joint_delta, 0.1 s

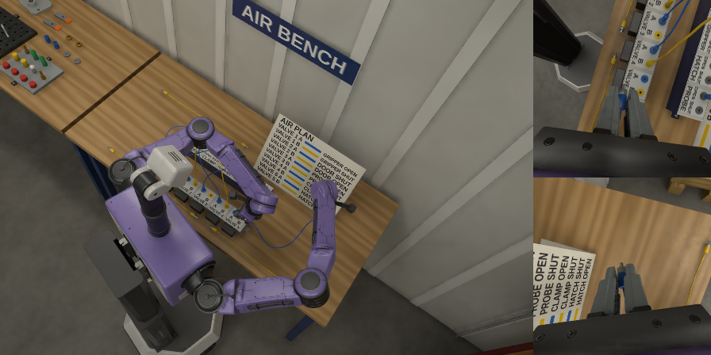R joints 116 41 63 91 -60 -99 -53, 593 -256 242, 23 -26 -94, -76 -65 0, 13. L joints 96 2 89 95 52 142 152, 339 -30 224, -17 37 -91, 92 39 -1, 13. Torso joints 822. Base. Camera -95 -481 1657, 37 31 -87, 77 -63 11

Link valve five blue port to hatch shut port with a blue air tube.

R500501500501499500500487 L500500500501500500501487 B496500563
